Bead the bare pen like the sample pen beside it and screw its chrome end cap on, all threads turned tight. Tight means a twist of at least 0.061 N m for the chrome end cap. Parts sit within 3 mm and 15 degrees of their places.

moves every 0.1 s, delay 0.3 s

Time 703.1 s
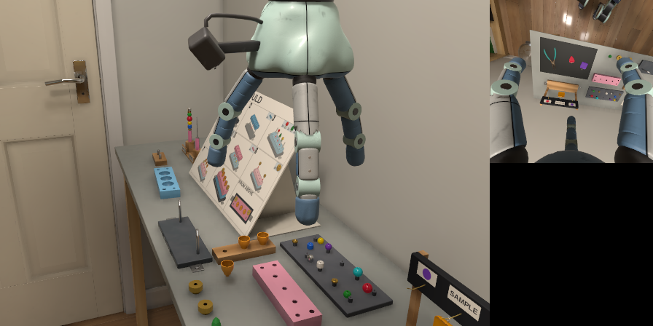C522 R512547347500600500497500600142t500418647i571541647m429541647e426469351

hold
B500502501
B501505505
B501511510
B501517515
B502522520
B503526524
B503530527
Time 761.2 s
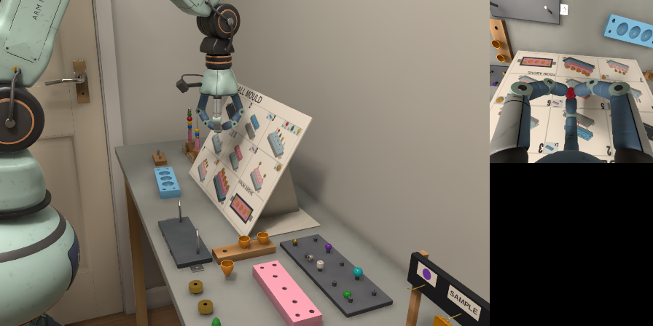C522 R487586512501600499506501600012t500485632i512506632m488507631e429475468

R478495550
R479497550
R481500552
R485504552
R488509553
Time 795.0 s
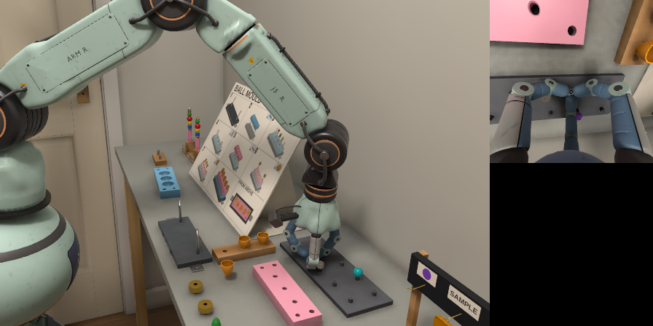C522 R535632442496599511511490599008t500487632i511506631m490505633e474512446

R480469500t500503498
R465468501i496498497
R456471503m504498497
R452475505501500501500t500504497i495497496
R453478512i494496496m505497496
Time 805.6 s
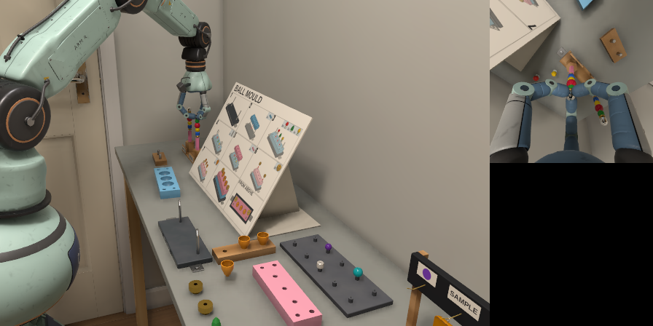C522 R469601589500600500447500585007t500488631i510505632m490506632e434507515

R500500500500553500500
R500500500500552500500
R500500500500553500500
R500500500500552500500i486494490
R500500500500552500500
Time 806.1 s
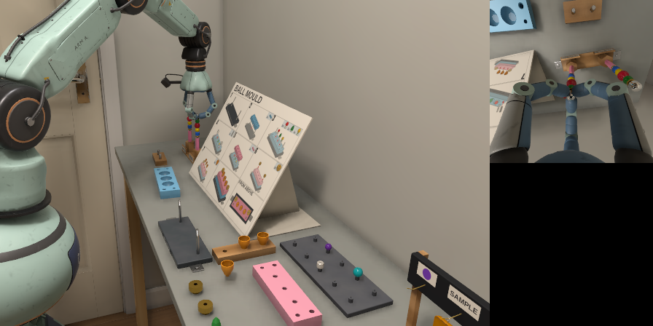C522 R469601589500600500542500591007t500488631i510505632m490506632e434508516

R500500500500552500500
R500500500500553500500
R500500500500553500500
R500500500500552500500
R500500500500553500500
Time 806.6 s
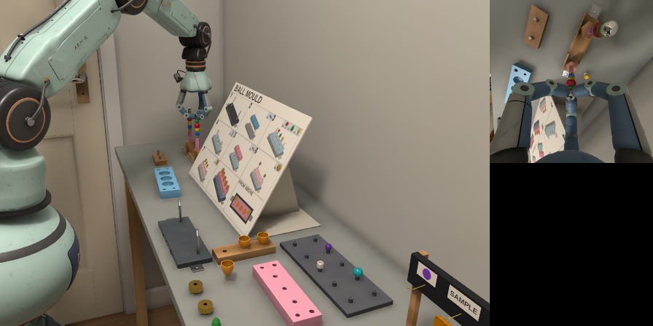C522 R469601589500600500599500515007t500488631i509505632m490506632e434508516

R500499499500553500500m513491489
R500499499500552500500
R500500500499553500500
R500500500499552500500
R500500500500552500500
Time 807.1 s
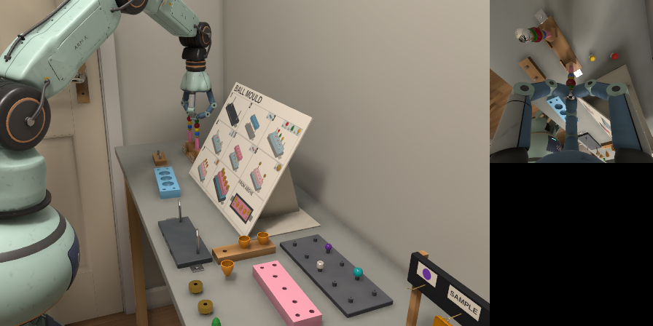C522 R469601589500600500568500426007t500488632i509506632m489506632e434508516

R500499500500549500500t500506496i490495494m509494493
R500499500500533500500t500502499i497498498m503498498
R500500500500517500500t500499500i501500500m499501500
Rt500497500i503502500m497502500
Rt500496500i503502500m497502500
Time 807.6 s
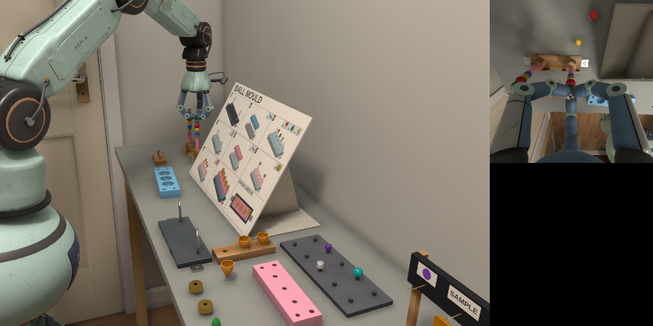C522 R469601589499600500482500402008t500488632i509506632m489506632e434508516

hold
Ri503502500
Rm499501500
R500500500500494500500t500499500i502501500
R500500500500474500500
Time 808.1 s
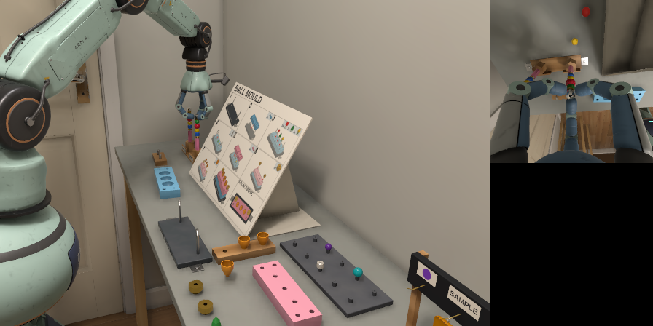C522 R469601589499600500473500404016t500483632i513508632m486508632e434508516

R500500500500456500500i501500500
R500500500500448500500
R500500500500447500500
R500500500501446500500m499500500
R500500500501447500500
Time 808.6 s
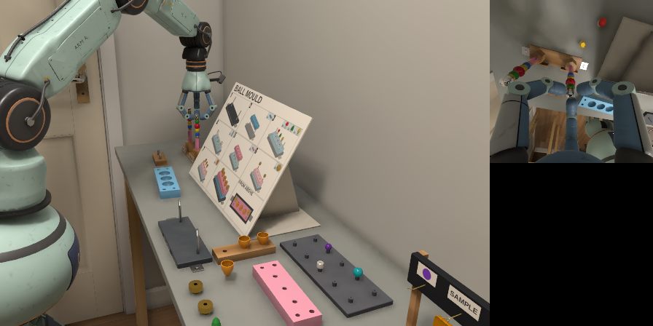C522 R469601589500600500518500402019t500482632i515509632m485509632e434508516

R500500500500447500500
R500500500500446500500
R500500500500447500500
R500500500500447500500
R500500500500447500500
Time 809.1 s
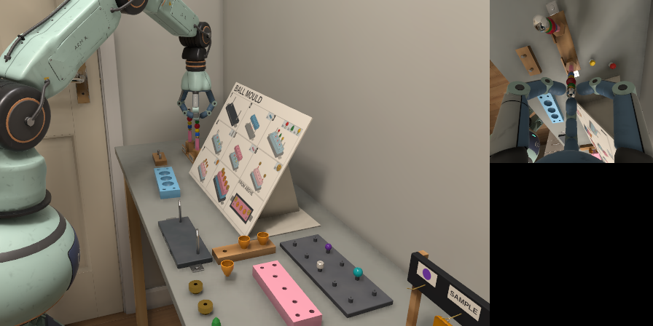C522 R469601589500600500593500462020t500482632i515509632m484509632e434508516

R500500500500447500500
R500500500500447500500
R500500500500447500500
R500500500500447500500
R500500500500447500500
